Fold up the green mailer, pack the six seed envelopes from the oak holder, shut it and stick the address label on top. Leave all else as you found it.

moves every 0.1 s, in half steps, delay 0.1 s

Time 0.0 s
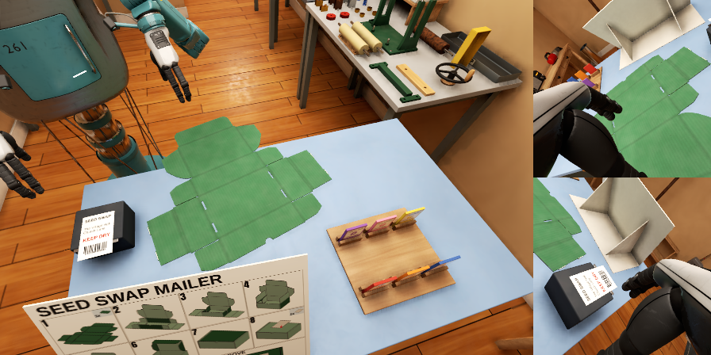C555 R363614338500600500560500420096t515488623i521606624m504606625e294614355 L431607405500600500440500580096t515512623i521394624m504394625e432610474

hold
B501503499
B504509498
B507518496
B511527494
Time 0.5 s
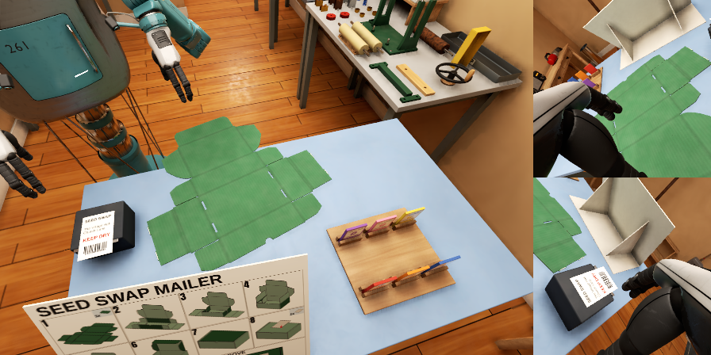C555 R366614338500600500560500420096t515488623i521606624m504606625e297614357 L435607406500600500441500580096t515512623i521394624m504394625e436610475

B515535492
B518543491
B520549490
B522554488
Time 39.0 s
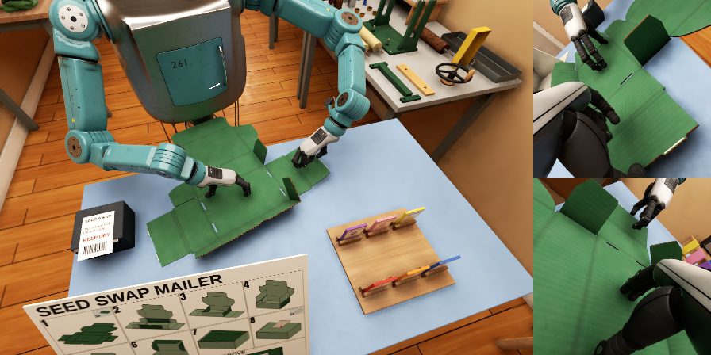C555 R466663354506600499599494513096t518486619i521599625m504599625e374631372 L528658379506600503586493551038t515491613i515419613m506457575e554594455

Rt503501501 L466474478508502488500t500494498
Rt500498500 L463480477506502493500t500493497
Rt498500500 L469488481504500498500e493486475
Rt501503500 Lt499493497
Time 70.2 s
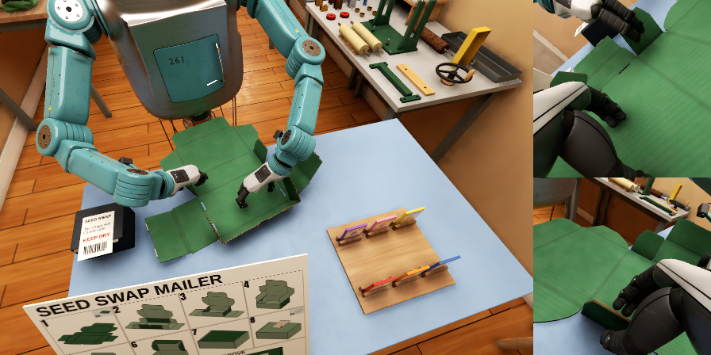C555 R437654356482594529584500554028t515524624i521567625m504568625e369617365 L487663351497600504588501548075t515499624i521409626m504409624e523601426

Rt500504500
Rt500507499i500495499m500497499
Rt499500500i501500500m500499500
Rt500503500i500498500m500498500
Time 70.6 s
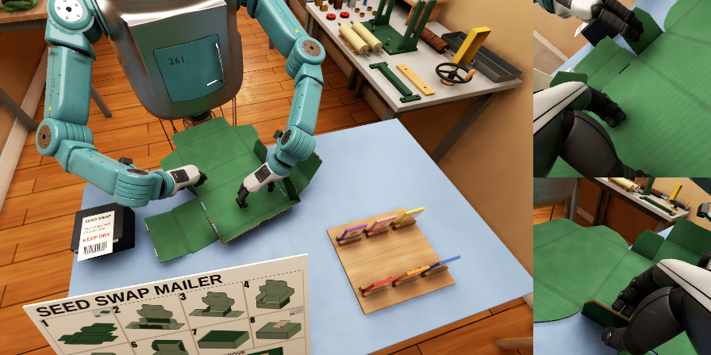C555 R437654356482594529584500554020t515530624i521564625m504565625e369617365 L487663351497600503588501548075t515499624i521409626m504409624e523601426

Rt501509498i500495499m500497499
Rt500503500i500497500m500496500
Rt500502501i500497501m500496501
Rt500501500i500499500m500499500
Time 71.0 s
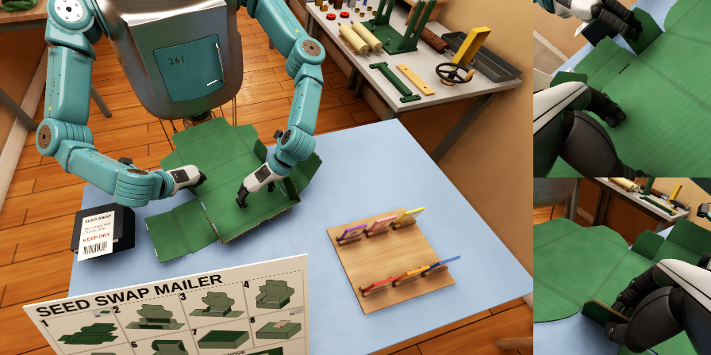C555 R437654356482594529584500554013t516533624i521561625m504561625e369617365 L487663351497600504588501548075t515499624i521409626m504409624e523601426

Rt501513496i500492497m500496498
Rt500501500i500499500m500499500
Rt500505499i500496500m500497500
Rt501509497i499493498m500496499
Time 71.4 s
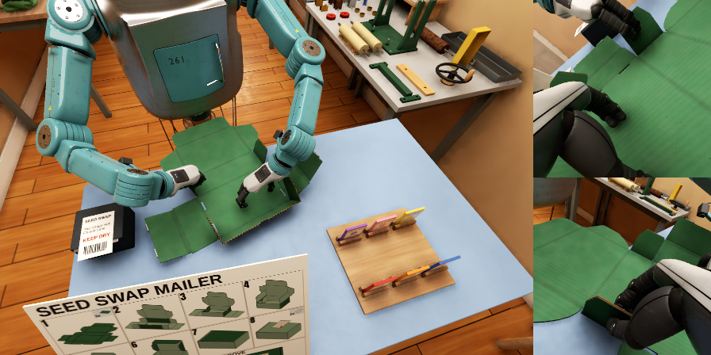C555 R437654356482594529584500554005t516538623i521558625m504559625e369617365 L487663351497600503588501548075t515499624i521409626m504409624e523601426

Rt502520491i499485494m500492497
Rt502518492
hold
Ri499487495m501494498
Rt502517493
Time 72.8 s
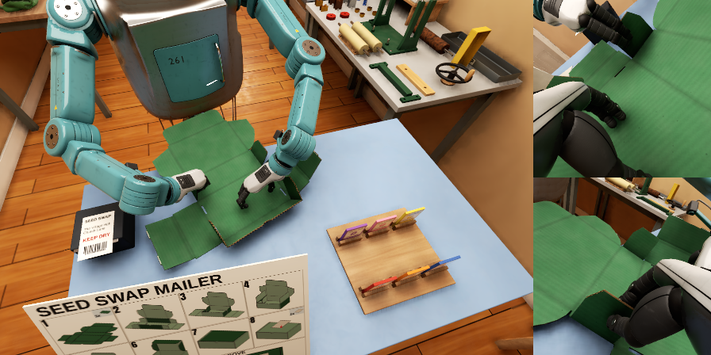C555 R443654351481594530584500554000t518543622i520555624m505555624e378614362 L487663351497600503587501549075t515499624i521409626m503409624e523601426

R519514469
R517516470 L502528510504502500500
R516520473
R513524475t498516493i500484493m500491496
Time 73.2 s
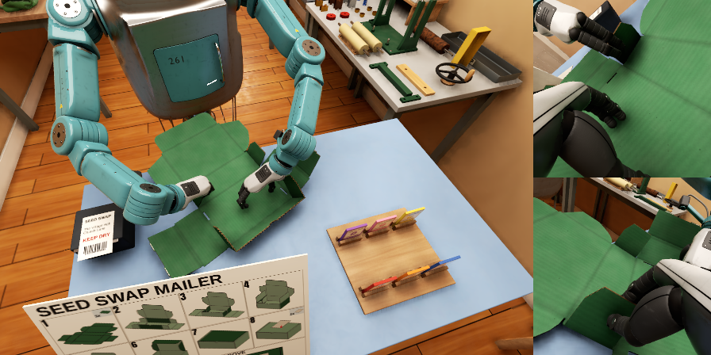C555 R446654346481594530584500554000t518543622i520555625m505557625e384611361 L488663351497600503587501549075t514499624i521409626m503410624e523601426

R512528477t499517493i500485494m500492497
R512530477
R512528482
R508522488
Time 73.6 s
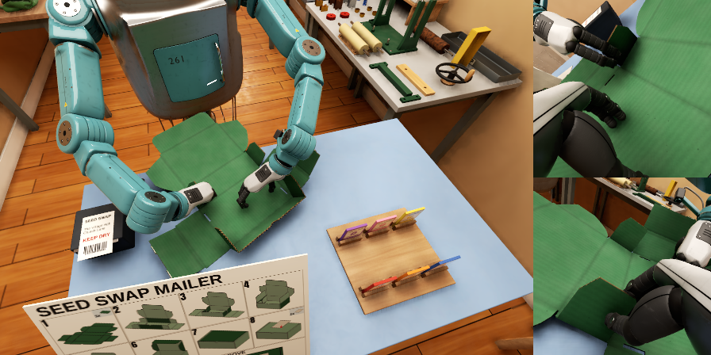C555 R447657343481594529584500554000t522543622i523555625m505552623e388610361 L488663351497600503587501549075t513499624i521409626m503410624e523601426

hold
hold
hold
R485496526500500500500
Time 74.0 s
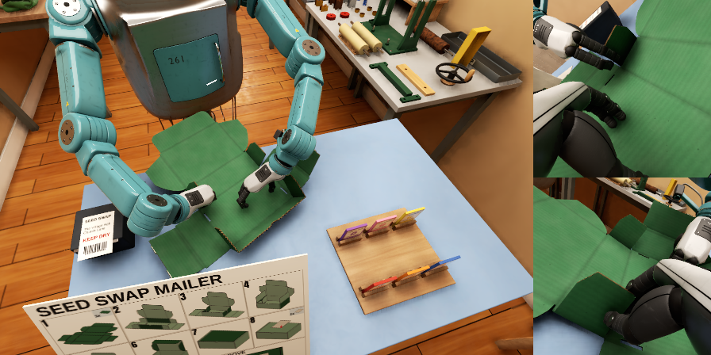C555 R447657342481594529584500554000t523544622i523556625m505549622e389610361 L488663351497600503587501549075t513499624i521409626m503410624e523601426

R468476551500498500500
R479476536t498519492i497484493m500499500 L501528508
R503486501
R517498479t502519491i498481492m500498499
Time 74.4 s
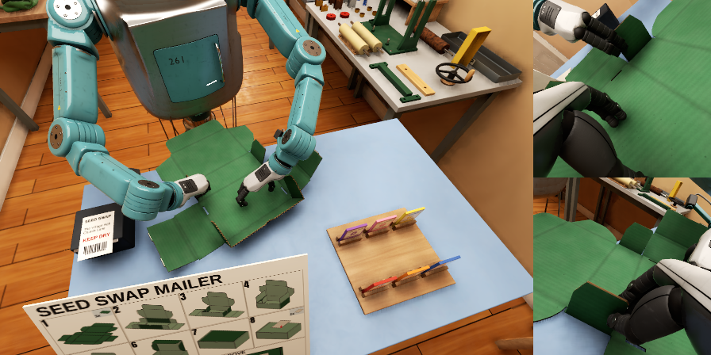C555 R444655348481594528583501555000t518544622i520556625m505549622e380614362 L487663351496600503588502548076t514501624i521409626m505410624e523601427

R517504475
R515506476
R516510477
R515516476
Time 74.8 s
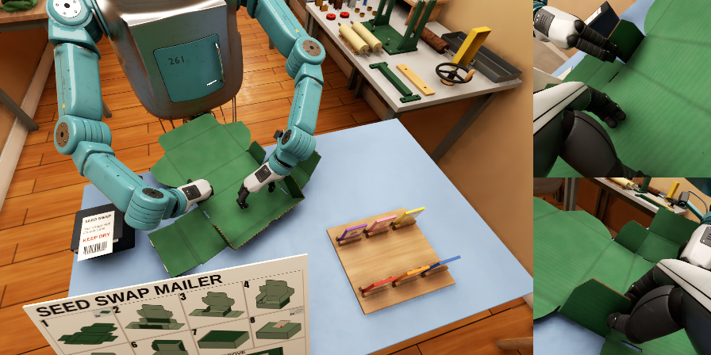C555 R446656344481594529583500555000t519545622i519556626m505548621e386611361 L487663351497600503587501549076t514500624i521409626m503410624e523601426

R512520477
R509522481
R508524483
R505524487t497516492i501479491m500499500
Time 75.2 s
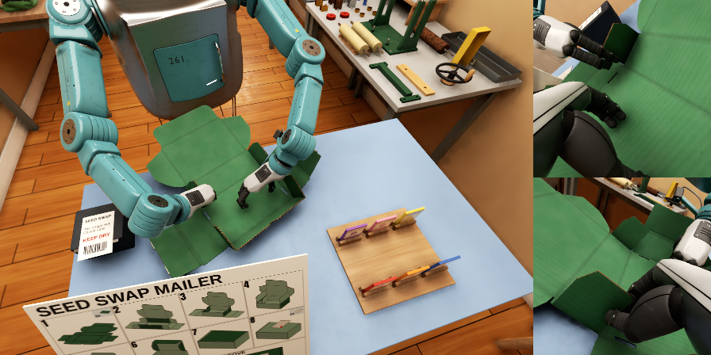C555 R448657342481594529583499556000t523546621i519557626m505547621e391609361 L487663351497600503587501549076t514500624i521409626m503410624e523601426

R502520490498500501500t496517492i501480492
hold
hold
R501502497500500500500 L499502498500500500500
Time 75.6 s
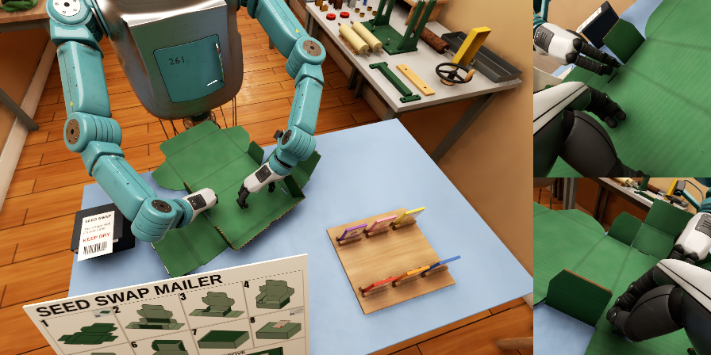C555 R449659341481594529583500556000t522549620i521556626m505546621e392609361 L487663351497600503587501549076t515500624i521409626m504410624e523601426

Rt496514493
L500502500
hold
hold
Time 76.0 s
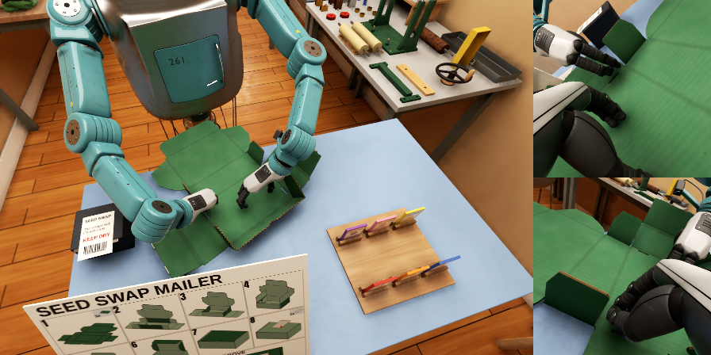C555 R449659340481594529583500556000t522549620i521556626m505546621e392609361 L487663351497600503587501549074t515497624i521409626m504409625e523601427

R498502501 L503516507504500500500t500501501i500499500
R497502503 L503528512506502499500m500499501
R498502501500502500500 L502530514t500501500m500499501
hold
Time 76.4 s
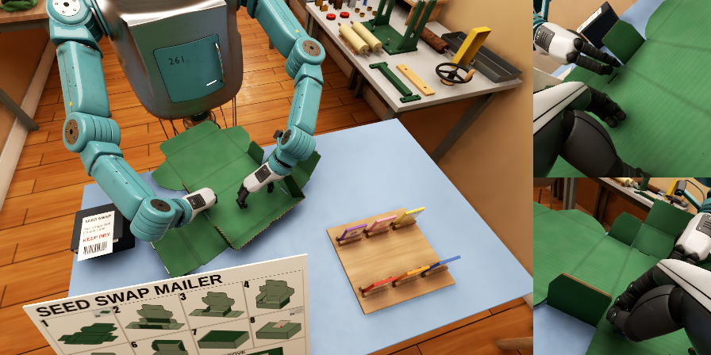C555 R448659341481594529583500555000t522549620i521556626m505546621e391609361 L487663351497600503588501548074t514497625i521408626m503409624e523601426

Lt502502500
Lt502502500m502499502
Lt503502500
Lt503503500
R503502501 Lm503498502
R504500500 Lt503503500
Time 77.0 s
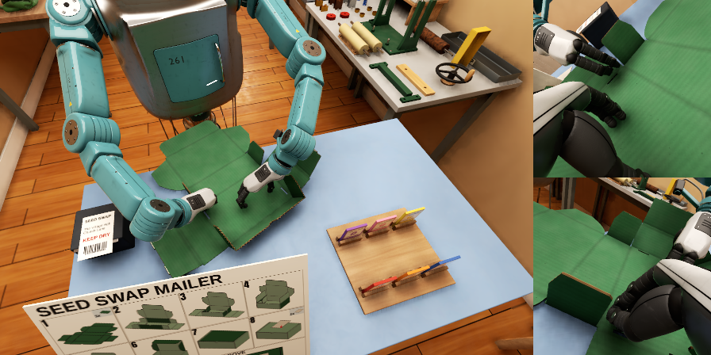C555 R448659341481594529583500555000t522549620i521556626m505546621e391609361 L487663351497600503588501548074t514497624i521408626m503409625e523601427

hold
R502502499 Lt504503500
Lt504504500
Lm503498502
R501498497500496500500t496512495i499483493m500501501 L503526512
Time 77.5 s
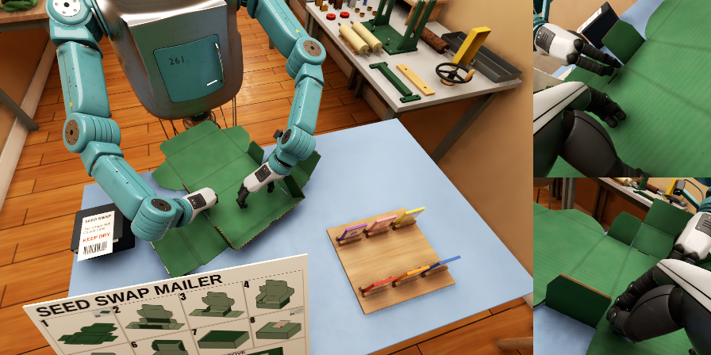C555 R449659341481594529583500555000t522549620i521556626m505546621e391609361 L487663351497600503587501549074t514497624i521408626m504409625e523601427

R500494496500492500500t494501499i499492496m500506502 L503516512
R500490496500488500500t493489503i499501499m499512504 L502506510506500499500t503509500i500496500m503492502
R500488496500486500500t493480504i500511500m499515503 L500500504506496499500t500506500
R497488499500486500500t494488503i500504500m500509502 L498498496504490498500t498504500i500494500m503491501
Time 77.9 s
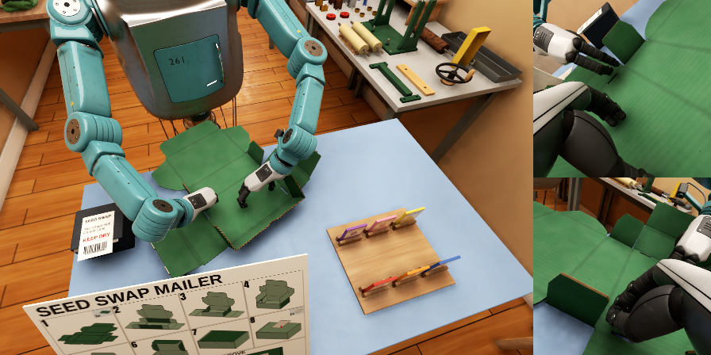C555 R449658340479594527580500561000t519543622i521556625m504554624e395607361 L488662352496600504587501550084t518504625i521406626m505405626e524601428

R495490502498490501500t498488501i500508500m500509501 L499500487504484498500t498505499i500494500m502487499
R486492508498494501500t499489500i499509500m500511500 L500504485502482499500i500494500m501488499
R478492519501496502500 L500508489502486499500i500496499m500492498
R471488528i500506500m500506500 L498514496t499501500m499499499
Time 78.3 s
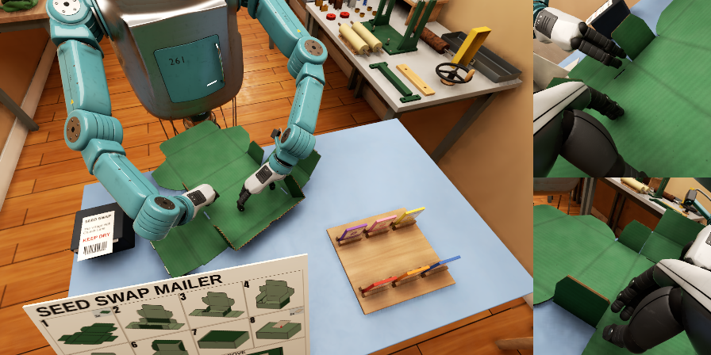C555 R447656341477594525575501566026t515526624i521568626m504568625e391608360 L488662349496600505581500559096t516509624i521398625m508391626e524601427

R468488532 L499520498499498498500m498501499
R474492525 L500526500m498503500
R488498512 L503532501m497503501
L505532502m495503502
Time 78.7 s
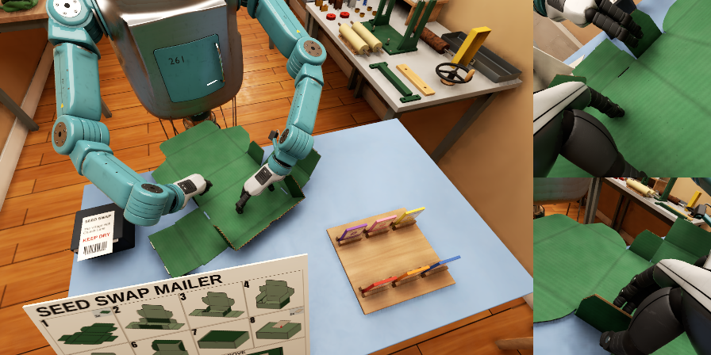C555 R441653347477594525575501566034t515523624i521571625m504571625e382612361 L487663349495600503580502560096t515511623i521401626m508393624e523602428

L505532502t500494502i500498500m496505502
Lt500488503i500501500m496506502
Lt500486503i500503501m496507502
hold
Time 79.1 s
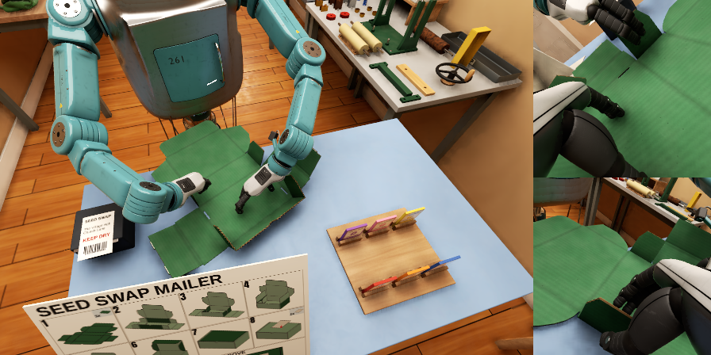C555 R441653348477594525575501566034t515522624i521571625m504571625e383612361 L487663349495600502580503560096t516512623i521402626m508394624e523602427

Lt500488503i500502501
Lt500489503i500501500m496506502
R502502495 Lt500491502i500499500m496505502
Lt500493502i500497499
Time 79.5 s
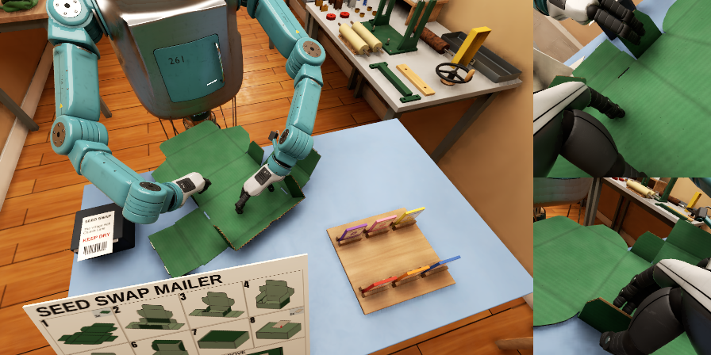C555 R441653348477594525575501566034t515522624i521571625m504571625e383612361 L487663349495600502580503559096t516511623i521403627m508394624e523602427

Lt500492502i500498499
R500502496
Lt500488503i500501500m496506502
Rt500503500i500497500m500497500 Lt500485503i500502500m496507502
Rt500505500i500495500m500495500 L506534504t500489503i500499500m496506502
Rt500508500i500493500m500493500 L508536503t500491502i500497499m496505502
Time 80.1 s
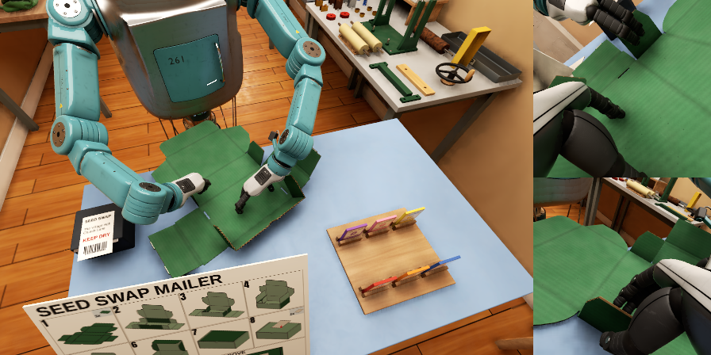C555 R441653347477594525575501566031t515524624i521570625m504570625e383612361 L486663349495600502580503559096t516511623i521404627m508394624e523602427

Rt500505500 L508538503t500493502i500496499m496504502
Rt500504500i500495500m500495500 L508540503t500489503i500499500m496505502
Rt500504500i500495500m500495500
Rt500504500i500495500m500495500
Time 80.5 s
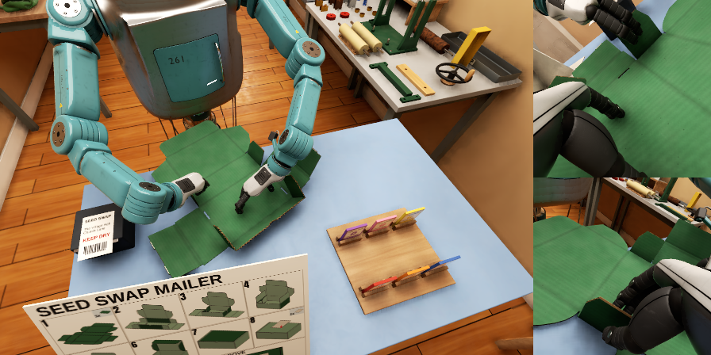C555 R441653347477594525575501566018t515530624i521563626m504563625e383612361 L486663349495600502580503559096t516512623i521402627m508395623e523602427

Rt500504500i500494500m500495500 Lt499490503
Rt500504500i500494500m500495500 Lt499492502i500499499m496504502
Rt500504500i500494500m500495500 Lt499494502i500498499
Rt500505500i500494500m500495500 Lt499495502i500497499m496503502
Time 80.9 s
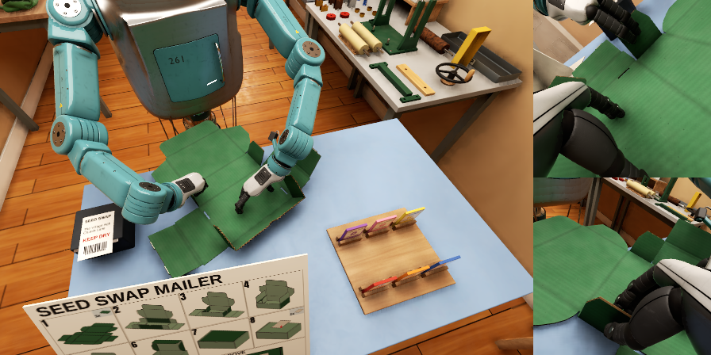C555 R441653347477594525575501566006t515535624i521556626m504557625e383612361 L486663348495600502580503559096t516511623i521402626m508395623e523603427

Rt500505500i500495500m500495500 L509540505i500497500
Rt500505500m500496500 Lt500495502i500497500
Rt501512496i499491496m500497498 Lt500495502
Rt503524489i498483492m500493495 Lt500493502
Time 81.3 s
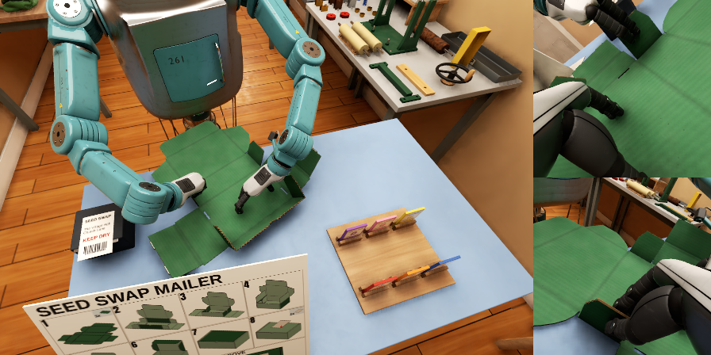C555 R441653347477594525575501566000t515537625i521552626m504553626e383612361 L486663348495600502580503559096t516512623i521399626m508395623e523603427

R506500493t504534481i497477487m501490493 Li500501500
R508496490t504532483
R513494485t504533483i497476488m501489494 Lt500492502m496503502
R514494483
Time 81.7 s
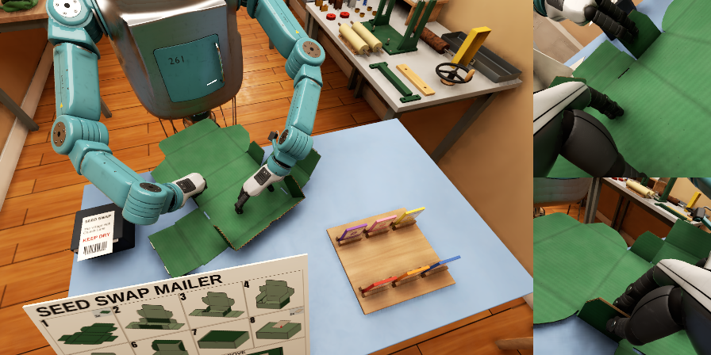C555 R441653347477594526575500566000t516540624i522551625m505552625e385611361 L486663348495600502580503559096t516513623i521399626m508395623e523602427

R515494480
R515498480 Lt499494502
R519498478 Li500499500
R519500478 Lt499495501m499503502
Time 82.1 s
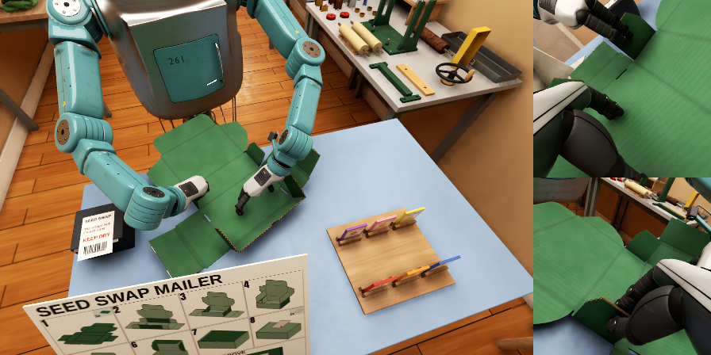C555 R444652344477594526575500566000t515539624i521551626m505552625e390608360 L487663348496600502580503560096t516512623i521399626m505394623e523602427

R520506476
R517510479 Lt500493502i500502500m501504502
R513510485 Lt500494502i500501500
R508510488 Lt500495502
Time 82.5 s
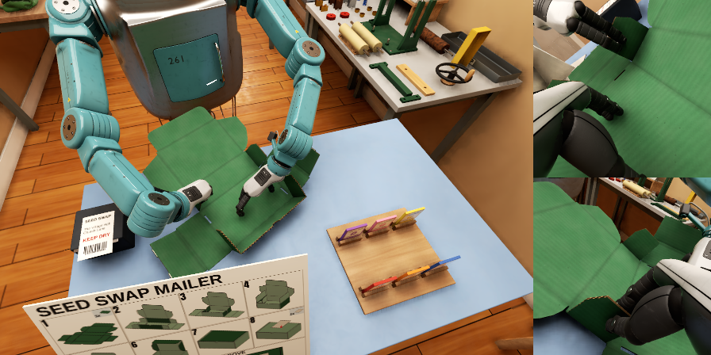C555 R446652341476594526575500566000t517540624i521551626m505552625e395605360 L487663348496600501579502561096t515511623i521399626m503394623e523602427

Lt500496501i500499500m501504502
hold
R507512490
R510514482497494497500 Lt500495501i500501500
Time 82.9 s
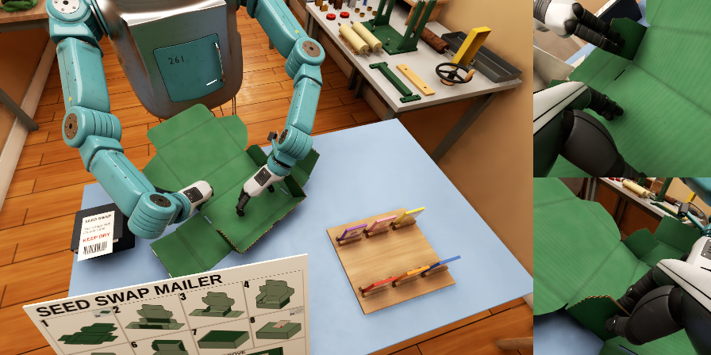C555 R446652340476594526575500566000t517540624i521551626m505552625e395604360 L487663348496600501579502561096t515512623i521398625m503394623e523602427

R514518476496490495500
R514520476492492493500 Lt500496501
R513522479490496492500t500532483 Li501500500m501503502
R513522479487500491500
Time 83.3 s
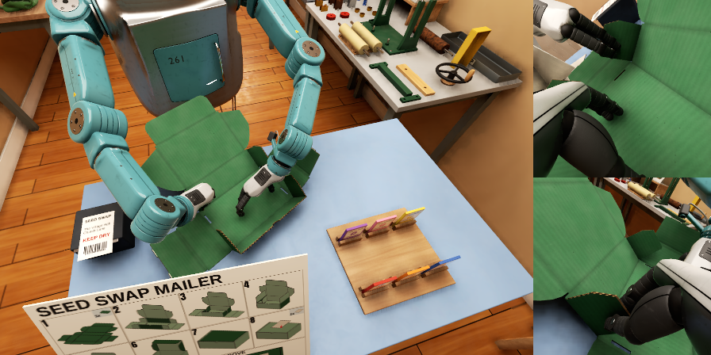C555 R449652337479595522571499570000t518540624i521551626m505552625e400601360 L487663348496600501579502561096t515512623i521398625m503394623e523602427

R513524481487500491500 Li500499500
R513526481489500490500 Lt500497501
R512526482489500490500t499531483m500489494
R511526484490502492500
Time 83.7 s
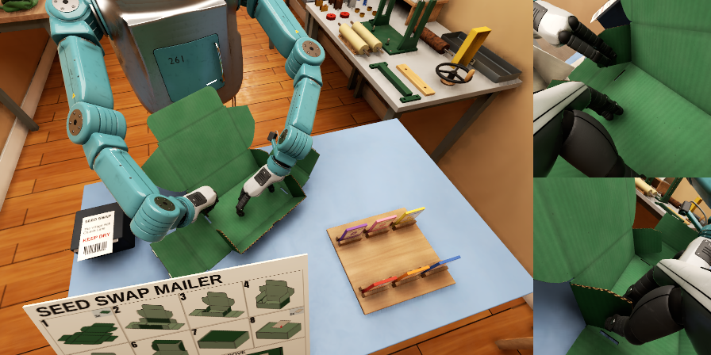C555 R451654334486598515571500571000t518540624i521551626m504552625e399602360 L487663348496600501579502561096t515512623i521397625m503394623e523602427

R509526485492502493500
hold
R503516492497500499500t499531484
hold
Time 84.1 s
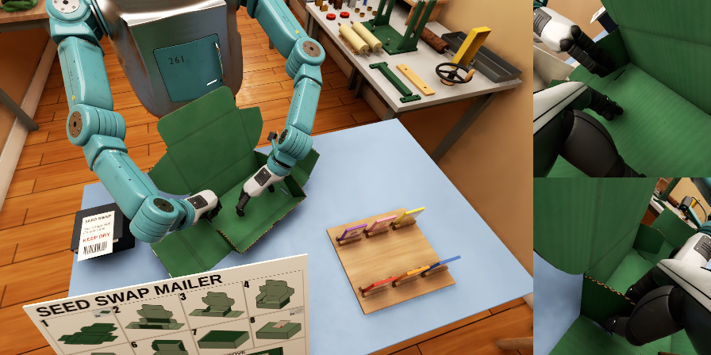C555 R453656333490599511571499570000t517540624i521551626m502552625e398603360 L487663348496600501579502561096t515512623i521397625m503394623e523602427

hold
hold
R501512497 L505540511 B501500500
R497512499 L504540514 B502500501
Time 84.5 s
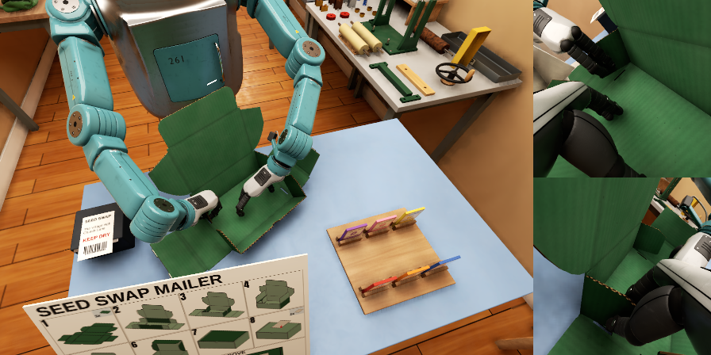C555 R453656333490599511571500570000t516540624i521551626m502552625e398603360 L487663348496600501579502561096t515512623i521397625m503394623e523602427

R496512502 L500540515508502499500 B504500501
R494512505t498531484i498476487m503488493 L500540520 B506499501
R493512508 L497540523 B507499502
R489512509 L495540524e505508506 B508499503
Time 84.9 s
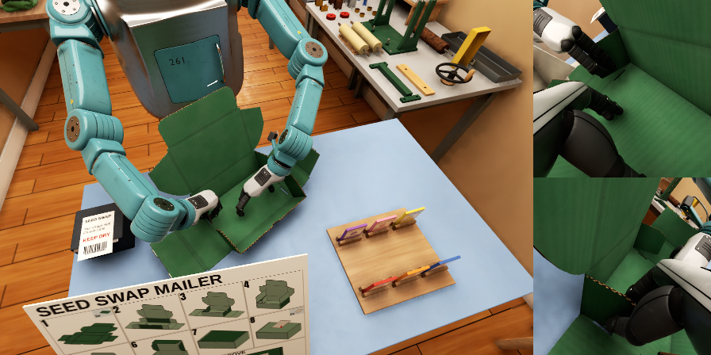C555 R453656333490599510571500571000t516540624i521551626m501551625e395606358 L487663348496600502579502561096t515512623i521397625m503394623e526603427

R489512514500502500500 L494540527 B510499503
R487512515 L493540527508504499500 B511498502
R486512517500502500500 L492540530 B512498503
R483512521e456520504 L489540534 B513499503
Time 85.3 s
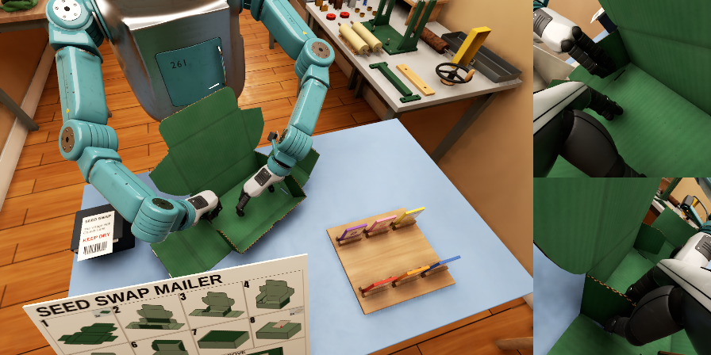C555 R453657333490599510571500570000t516540624i521551626m501551625e391610354 L487663348496600502579502561096t515512623i521397625m503394623e531602425

R481512522498502501500t497531484m504488493 L487540534 B514499504
R480512524 L487540534507504497500 B515498504
R480510524500502500500 L486540537 B516498504
R478510525t497531484m501489494 L486540537508504499500 B516498504
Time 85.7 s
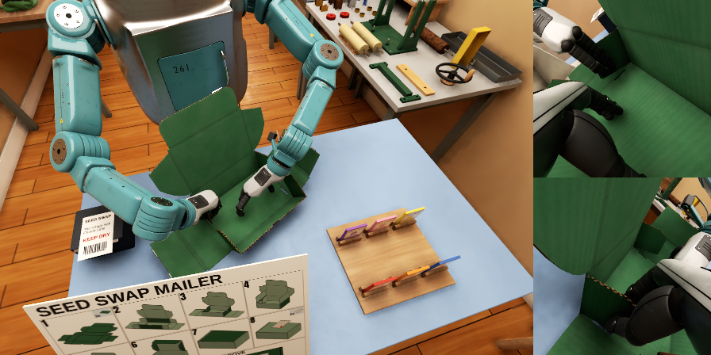C555 R453657333490599510571500571000t516540624i521551626m504552625e386614348 L487663348496600501579502561096t515512623i521397625m503394623e537602423

R478510525500502500500 L486540537 B516498504
R478510525500502500500 L486540537 B516498504
R480510524500502500500 L486540537508504499500 B516498504
R480510524500502500500 L486540537 B515498504
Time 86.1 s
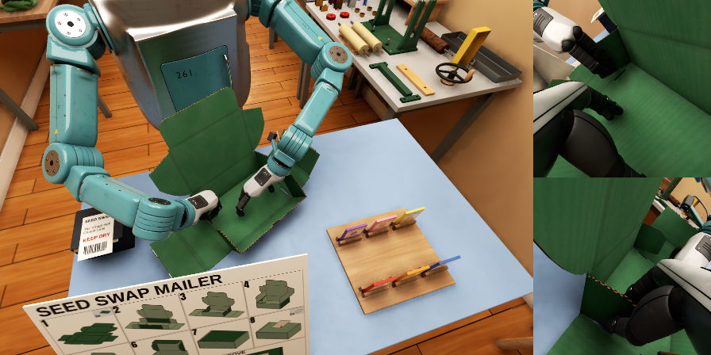C555 R453657332490599510571500570000t516540624i521551626m502552625e383617343 L487663348496600502579502561096t516512623i521397625m504394623e543603421

R479510522500502500500t497531484m503488493 L486540537e502508510 B515498504
R479510522 L485540535507504497500e501506508 B515498503
R481510522501502502500m501489494 L487540534 B514499503
R483510521m497492497 L488540532 B513499503
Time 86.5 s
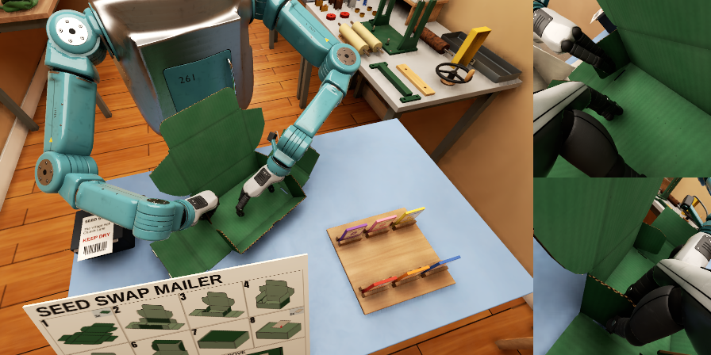C555 R453657332490599510571500570000t516540624i521551626m508551625e380618338 L487663348496600501580503561096t516513623i521397625m503395623e547602418

R482510519500502500500 L490540531 B512498503
R483510516m498491495 L492540530 B511498503
R484510514 L493540527508504499500 B510499503
R488510512m500490494 L495540524 B508499502
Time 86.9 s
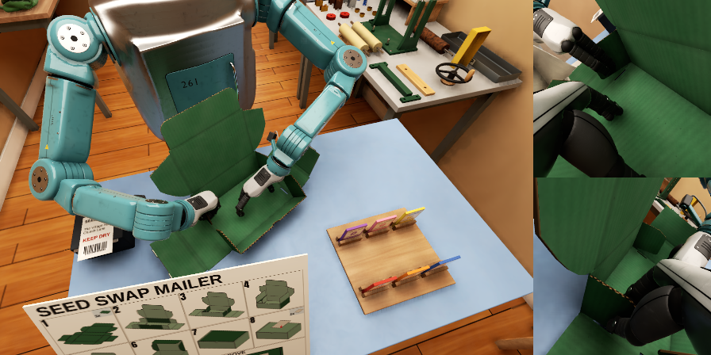C555 R453657332491599510571500570000t515540624i521551626m504551625e378619335 L487663348496600501579503561096t515513623i521397625m503395623e551602416

R491508509 L496540521 B507499502
R492508506 L497540519 B505500501
R495510502 L501540517 B504500501
R496508502
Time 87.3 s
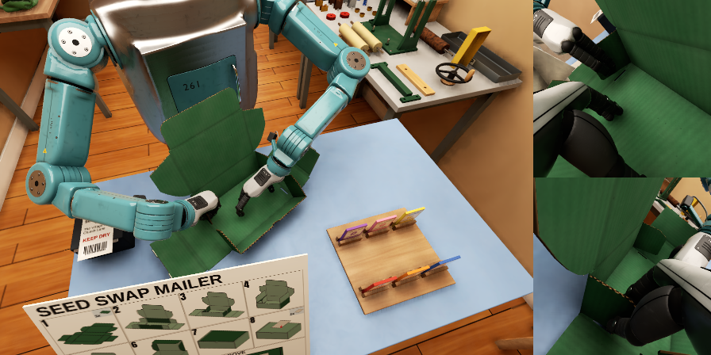C555 R453657332491599510571500570000t515540624i521551626m505551625e378619333 L487663348496600501579503561096t515513623i521397625m503395623e552603415

hold
L505540511
R498510496
hold
